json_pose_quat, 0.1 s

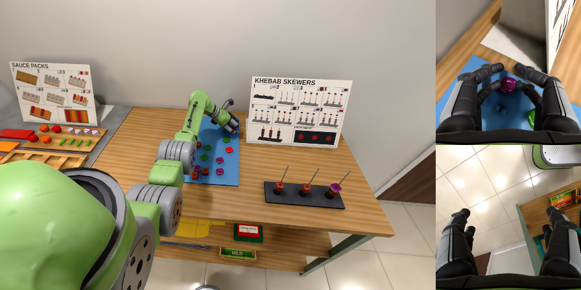R 369 -438 759, 0 0 -100, 0 100 0, 126, tips 18 -74 147, 18 74 147, -18 74 147, -18 -74 147. L 774 303 903, 54 -46 -71, -65 -76 0, 16, tips 18 17 145, 18 -15 144, -18 -21 146, -18 21 146. Base. Head 29 46. Camera 105 39 1503, 61 33 -72, 48 -88 0
{"right": {"position": [0.369, -0.438, 0.759], "rotation": [0.001, 0.000, -1.000, 0.000], "gripper": 0.126, "thumb": [0.018, -0.074, 0.147], "index": [0.018, 0.074, 0.147], "middle": [-0.018, 0.074, 0.147], "ring": [-0.018, -0.074, 0.147]}, "left": {"position": [0.774, 0.303, 0.903], "rotation": [0.132, 0.868, -0.317, 0.358], "gripper": 0.016, "thumb": [0.018, 0.017, 0.145], "index": [0.018, -0.015, 0.144], "middle": [-0.018, -0.021, 0.146], "ring": [-0.018, 0.021, 0.146]}, "base": [0.000, 0.000, 0.000], "head": [0.498, 0.801]}

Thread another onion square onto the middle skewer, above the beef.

{"left": {"position": [0.766, 0.304, 0.937], "rotation": [0.130, 0.870, -0.314, 0.358], "middle": [-0.018, -0.014, 0.144], "ring": [-0.018, 0.015, 0.144]}, "head": [0.496, 0.800]}
